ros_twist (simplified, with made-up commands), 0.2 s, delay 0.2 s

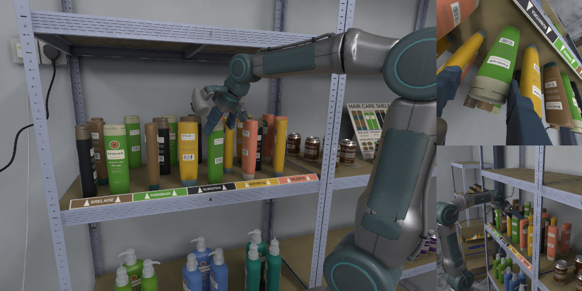R 478 214 1205, 60 26 -75, -40 91 -1, 82. Base. Camera -294 428 1333, 93 -30 -22, -30 -95 1

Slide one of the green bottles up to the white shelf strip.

twist: {linear: {x: 0.000, y: 0.000, z: 0.000}, angular: {x: 0.00, y: 0.00, z: 0.00}}
gripper: {position: 0.042}
cmd_vel: {linear: {x: 0.000, y: 0.000}, angular: {z: 0.00}}
